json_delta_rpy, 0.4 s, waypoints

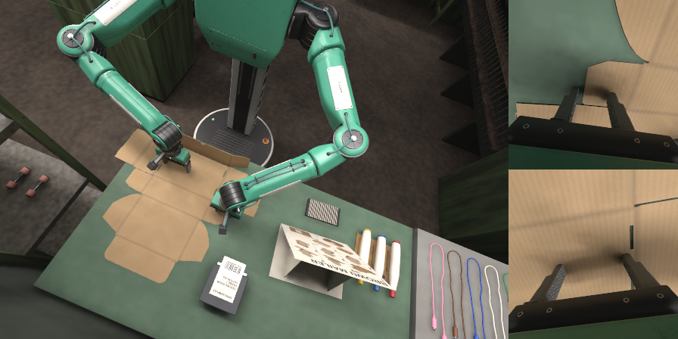R 549 -60 15, 1 0 -100, 1 -100 0, 90. L 647 190 15, 0 -10 -99, -1 -99 10, 45. Base. Camera 866 256 864, -46 -3 -89, -35 92 15

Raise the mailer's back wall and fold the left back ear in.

{"right": {"position": {"x": -0.9, "y": -1.0, "z": -12.8}, "rotation": {"roll": 0.0, "pitch": -0.1, "yaw": -0.3}}, "left": {"position": {"x": 1.2, "y": -11.5, "z": 4.1}, "rotation": {"roll": 0.0, "pitch": -0.1, "yaw": 0.0}}, "base": {"forward": -0.1, "left": -0.6, "turn_left": 0.0}}
